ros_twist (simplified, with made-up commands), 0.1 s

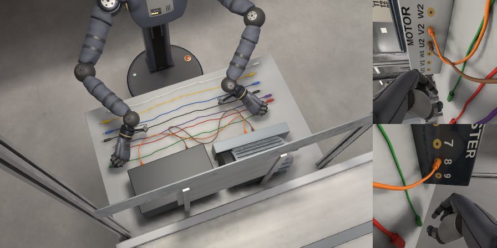R 707 -429 48, 8 -77 -64, 99 2 10, 8, tips 15 30 124, 16 63 125, 6 44 74, -10 40 66, -21 39 59. L 689 314 47, 6 77 -64, -99 -1 -10, 7, tips 15 -31 124, 15 -63 125, 7 -43 74, -10 -40 66, -21 -39 59. Base. Camera 1278 -254 1688, -36 11 -93, 33 94 -2

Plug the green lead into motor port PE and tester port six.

right_twist: {linear: {x: -0.001, y: -0.005, z: -0.083}, angular: {x: 0.00, y: 0.00, z: -0.14}}
right_gripper: {position: 0.008}
right_thumb: {thumb_x: 0.000, thumb_y: 0.000, thumb_z: 0.000}
right_index: {index_x: 0.000, index_y: 0.000, index_z: 0.000}
right_middle: {middle_x: 0.000, middle_y: 0.000, middle_z: 0.000}
right_ring: {ring_x: 0.000, ring_y: 0.000, ring_z: 0.000}
right_little: {little_x: 0.000, little_y: 0.000, little_z: 0.000}
left_twist: {linear: {x: 0.006, y: -0.006, z: -0.081}, angular: {x: 0.00, y: 0.00, z: -0.04}}
left_gripper: {position: 0.008}
left_thumb: {thumb_x: 0.000, thumb_y: 0.000, thumb_z: 0.000}
left_index: {index_x: 0.000, index_y: 0.000, index_z: 0.000}
left_middle: {middle_x: 0.000, middle_y: 0.000, middle_z: 0.000}
left_ring: {ring_x: 0.000, ring_y: 0.000, ring_z: 0.000}
left_little: {little_x: 0.000, little_y: 0.000, little_z: 0.000}
cmd_vel: {linear: {x: 0.000, y: 0.000}, angular: {z: 0.00}}
